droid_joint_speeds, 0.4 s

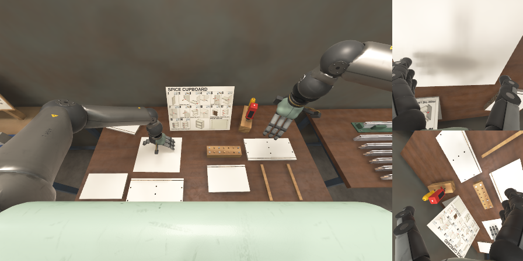R joints 109 64 -112 119 -77 -9 -10, 505 -347 364, 25 -8 -97, -86 43 -26, 126, tips 0 -92 134, 23 90 136, 0 90 136, -23 90 136. L joints 70 27 -117 76 -53 -18 50, 531 231 49, 11 13 -99, -1 99 13, 126, tips 0 91 135, 23 -89 137, 0 -89 137, -23 -89 137. Torso joints 922. Base. Head 0 57. Camera 126 0 855, 54 0 -84, 0 -100 0

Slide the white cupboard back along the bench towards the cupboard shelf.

[0.00, -0.01, 0.00, 0.00, 0.00, 0.00, 0.01, 0.00, 0.000, 0.000, 0.000, 0.000, 0.000, 0.000, 0.000, 0.000, 0.000, 0.000, 0.000, 0.000, -0.16, -0.28, 0.08, -0.19, -0.12, 0.13, 0.07, 0.00, 0.000, 0.000, 0.000, 0.000, 0.000, 0.000, 0.000, 0.000, 0.000, 0.000, 0.000, 0.000, -0.001, 0.000, 0.000, 0.000, 0.00, 0.00]
